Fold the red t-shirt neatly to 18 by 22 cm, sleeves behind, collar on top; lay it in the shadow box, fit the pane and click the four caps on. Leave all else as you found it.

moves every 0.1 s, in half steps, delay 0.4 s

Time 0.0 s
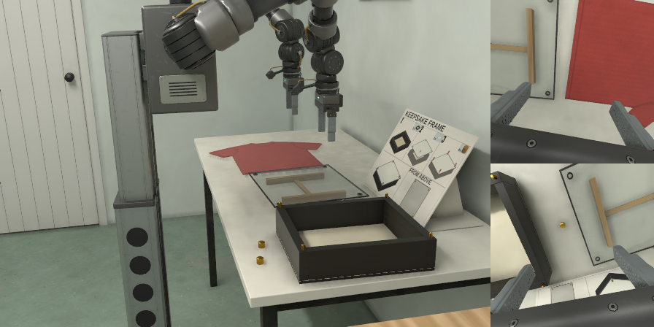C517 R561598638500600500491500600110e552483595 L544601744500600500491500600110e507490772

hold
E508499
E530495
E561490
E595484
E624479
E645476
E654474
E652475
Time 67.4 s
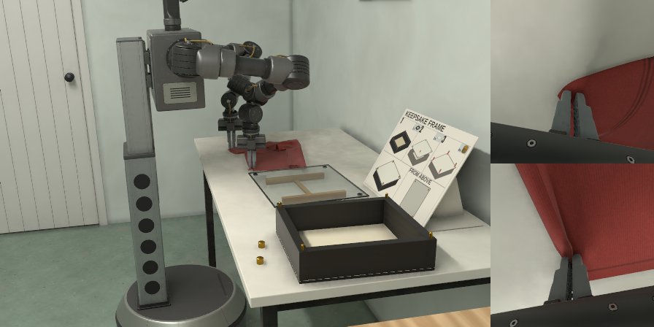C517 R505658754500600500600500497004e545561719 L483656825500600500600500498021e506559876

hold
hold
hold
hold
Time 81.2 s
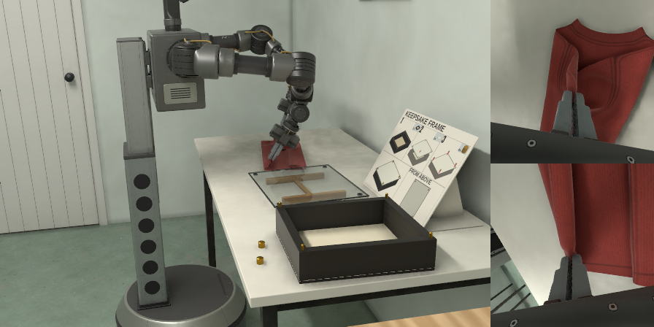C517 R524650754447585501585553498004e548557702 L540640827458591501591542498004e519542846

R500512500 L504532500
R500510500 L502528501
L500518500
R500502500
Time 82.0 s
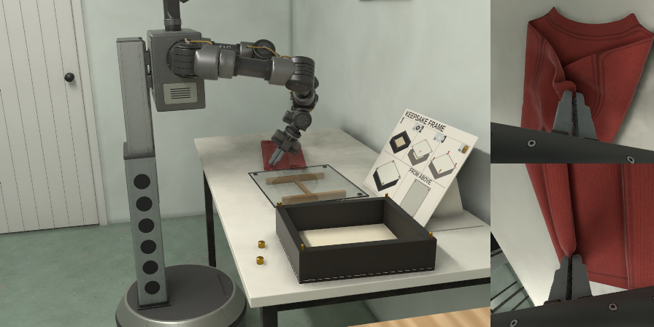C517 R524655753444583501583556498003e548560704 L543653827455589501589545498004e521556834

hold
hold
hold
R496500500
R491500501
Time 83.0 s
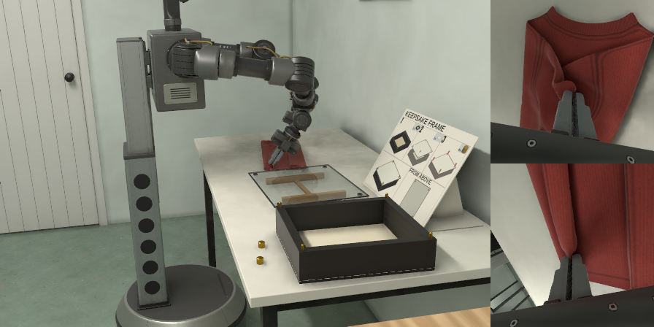C517 R523655753443582501582557498003e548561704 L543653827455589501589545498004e521556834

R504494500 L502496501
R509496499 L504494500
R513496499 L509496499
R515494499499500497500 L513492501501500498500
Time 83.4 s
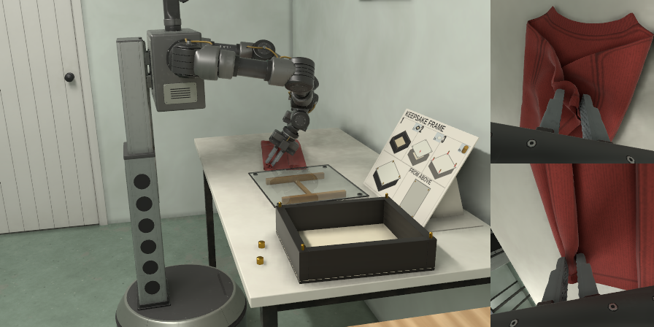C517 R522655754443582501582557498024e548561704 L543653827455589501589545498024e521556834

R516490502500500494500 L516490504500500496500
R515484506501500487500 L515484510499500491500
R514478509501502481503 L516480515499500487503
R513472511500500477503 L517474517501500481500
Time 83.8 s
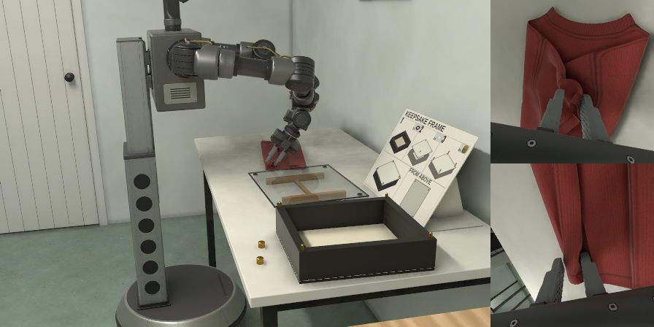C517 R524654753443582501582557498024e548560704 L545652827455589501589545498024e521556833

R513470511499500474500 L516470519500500478500
R515468512499500470500 L516468521500500477500
R512466513499500468500e503452508 L515466523499500474500
R510464514499500468500e504452512 L513462522499500474500
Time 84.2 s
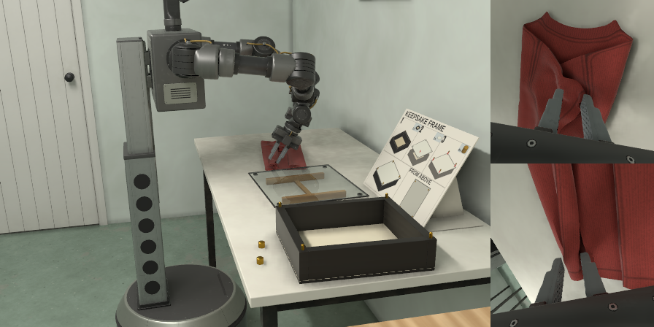C517 R526651755451587501587549497026e548557703 L548649829461592501592539498027e521552836

R510460514499500468500 L512458524499500474500
R508460514499500468500 L510458523498500476500
R508454512499500470503 L509456521498500476503
R507454511499500474500 L508454518499500480500
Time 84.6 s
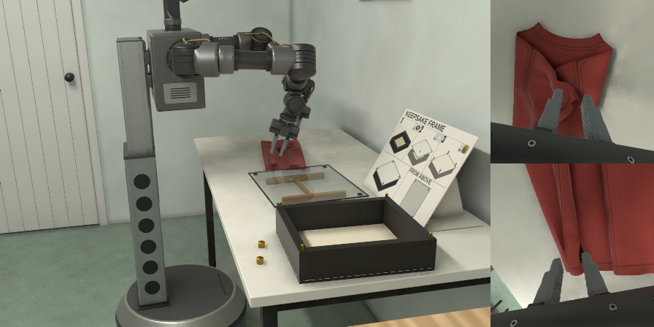C517 R529644757472596501596528497027e549547703 L551642833478598501598522498027e517541854

R505452510500500478500 L505452515500500483500e474454539
R503452508499500485500 L505450510500500489500
R501454503500500489500 L502454507499500491500
R500468500 L501468503
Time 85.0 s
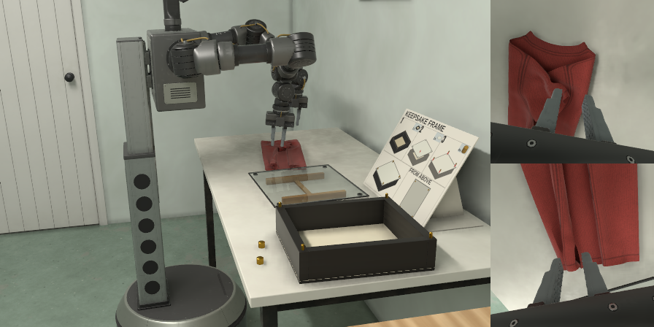C517 R531636760492600500600508497030e548538707 L553633838494600500600506498030e512533866

hold
hold
hold
hold
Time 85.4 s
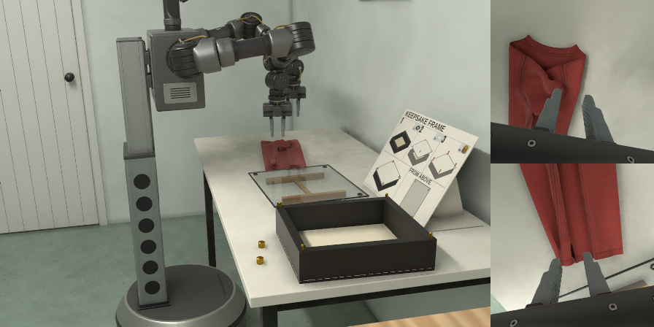C517 R531628761500600500600500497030e547532709 L554625839500600500600500498030e509527870

R480514503500500496495 L500500500
R462530505499500491487
R446548507499498487500
R448558508499498485480
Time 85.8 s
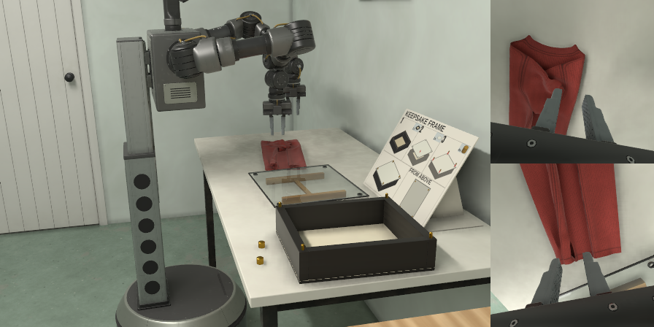C517 R531627761500600500600500497030e547531709 L554624839500600500600500498030e508526871

R452570508500500483500
R464576504499500480500
R480576503500500483500
R493574502501500487500e488560538
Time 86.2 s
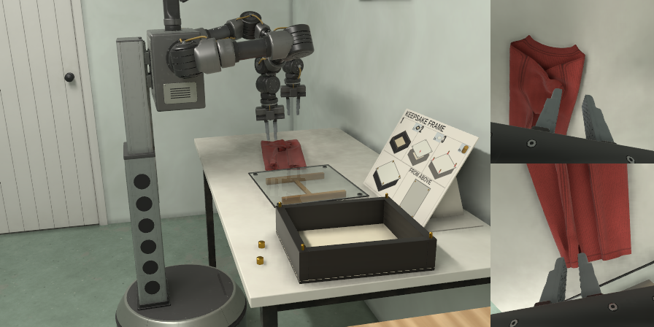C517 R524633762507600500600493498011e547534714 L554624839500600500600500498030e508526871

R507566498500500494500
R511554498499498497503
R509532499500500500503
R504514500500500500503
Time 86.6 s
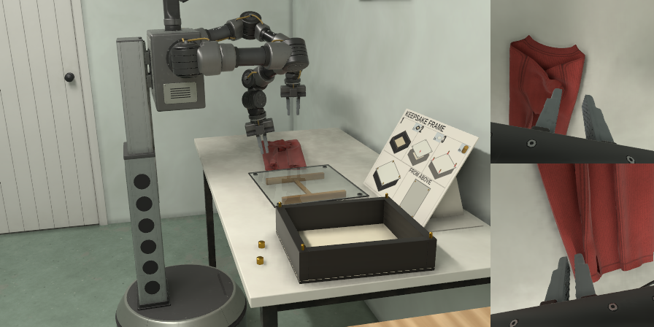C517 R518648763518598499598482498009e544547728 L554624839500600500600500498030e508526871

R500502500500500500496
hold
R498498499500500500505
hold
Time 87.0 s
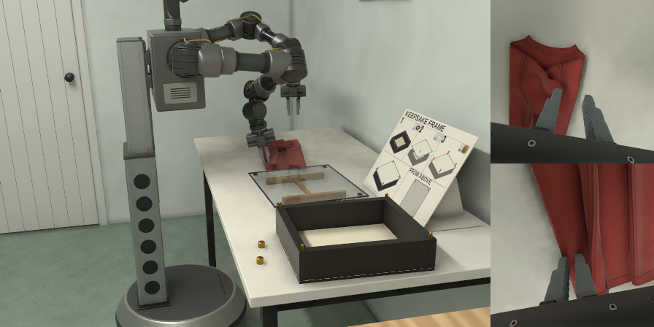C517 R520657762519598499598481498012e544555729 L554624839500600500600500498030e508526871

R500500500
hold
R500500500
hold
hold
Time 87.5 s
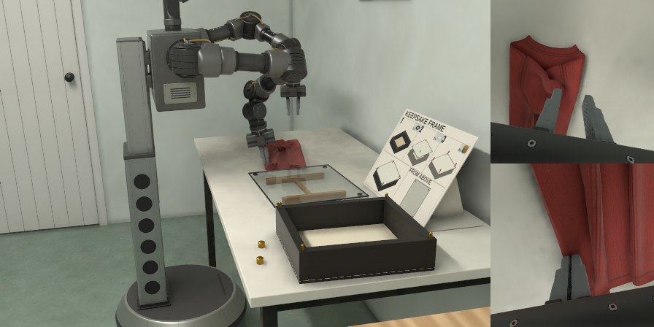C517 R520657762519598499598481498004e544555729 L554624839500600500600500498030e508526871

hold
R500502500
hold
R500502500
R500502500
R500502500500500500506
R503502499
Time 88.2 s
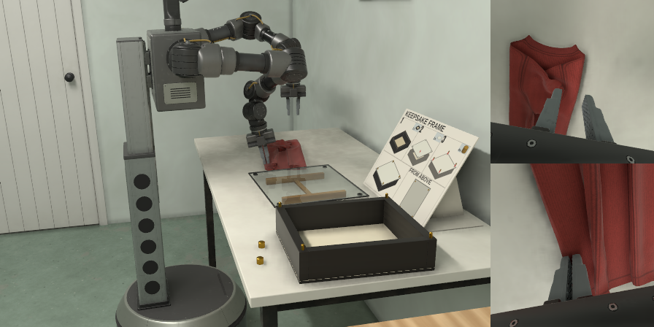C517 R520657762519598499598480498004e544555729 L554624839500600500600500498030e508526871

R506500500500500500515
R509500499
R509500499500500500509
R509500499
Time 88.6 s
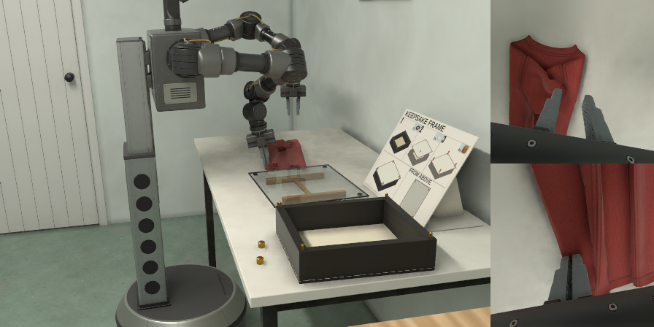C517 R520657762519598499598481498004e543556729 L554624839500600500600500498030e508526871

R509500499500500500509
R511500500
R511500500500500500509
R511498500
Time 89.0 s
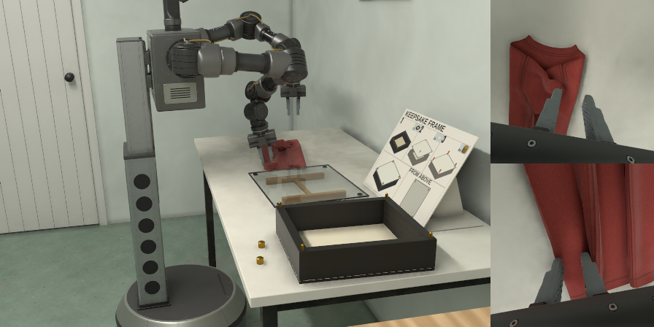C517 R522657762520598499598480498027e544555727 L554624839500600500600500498030e508526871

R511500500500500500509
R511500500
R511500500500500500506
R511500500
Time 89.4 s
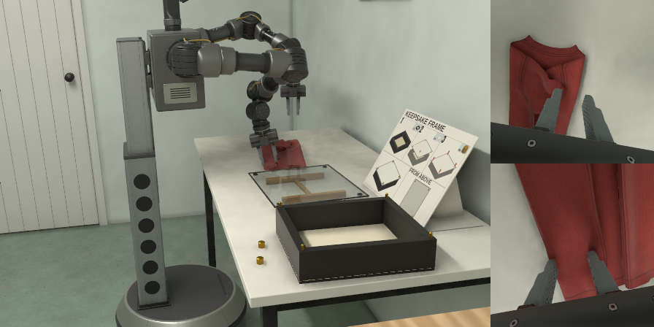C517 R523657762520598499598480498045e544555726 L554624839500600500600500498030e508526871

R509500499
hold
R503500499
hold
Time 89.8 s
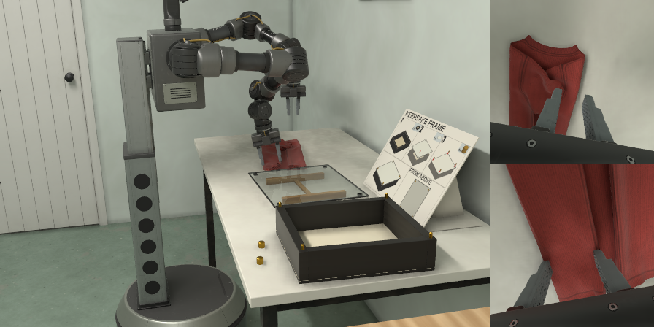C517 R526656762519598499598481498060e545554725 L554624839500600500600500498030e508526871

hold
R501480498501500498500
R500460500501502498497
R500448500503506499500
R497454501503512503500
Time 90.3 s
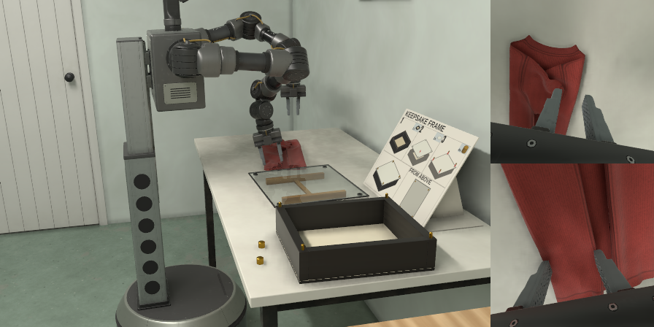C517 R526656762519598499598481498060e545554724 L554624839500600500600500498030e508526871

R497456501502518505500
R497458503502524507497
R496460505503528508500
R493462508503532508497
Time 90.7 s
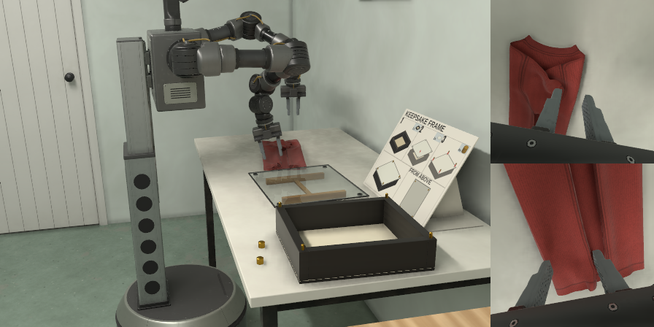C517 R526649762520598500598480496057e545549724 L554624839500600500600500498030e508526871

R492464510503532510500
R491466514503532510497
R490470515503534510500
R488474519503532510500
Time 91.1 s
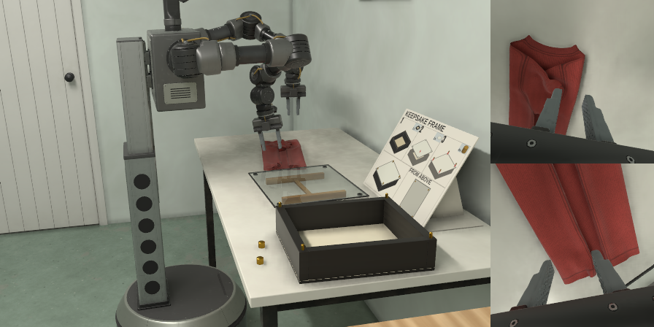C517 R526641763515599499597485479051e546543722 L554624839500600500600500498030e508526871

R488480521503530508500
R488482521503530508496
R488488521503528508500
R488492519503524508500
